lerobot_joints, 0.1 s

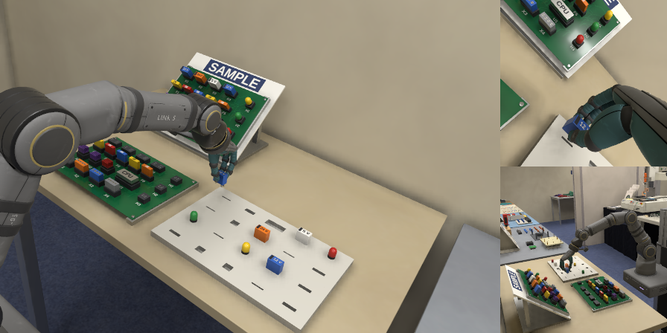R joints 9 24 8 85 -2 35 -1, 607 -14 57, 0 0 -100, 100 -1 0, 10, tips 13 29 105, 20 51 105, 5 51 105. Torso joints 427. Base. Camera -52 -471 581, 74 43 -52, 57 -81 14
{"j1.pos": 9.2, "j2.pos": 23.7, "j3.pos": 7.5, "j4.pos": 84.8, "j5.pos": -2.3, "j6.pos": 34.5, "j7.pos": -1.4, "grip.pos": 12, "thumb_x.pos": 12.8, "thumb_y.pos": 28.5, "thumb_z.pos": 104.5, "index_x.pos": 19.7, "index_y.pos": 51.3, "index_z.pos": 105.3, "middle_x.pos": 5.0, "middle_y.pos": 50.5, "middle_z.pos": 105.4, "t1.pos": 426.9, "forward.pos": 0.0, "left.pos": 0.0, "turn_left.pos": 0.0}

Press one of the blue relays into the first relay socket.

{"j1.pos": -2.3, "j2.pos": 22.6, "j3.pos": 4.5, "j4.pos": 85.0, "j5.pos": -9.6, "j6.pos": 35.8, "j7.pos": 12.5, "grip.pos": 0, "thumb_x.pos": 14.6, "thumb_y.pos": 46.9, "thumb_z.pos": 97.7, "index_x.pos": 18.1, "index_y.pos": 41.9, "index_z.pos": 102.2, "middle_x.pos": 4.6, "middle_y.pos": 41.5, "middle_z.pos": 101.5, "t1.pos": 426.9, "forward.pos": 0.1, "left.pos": 0.0, "turn_left.pos": 0.0}
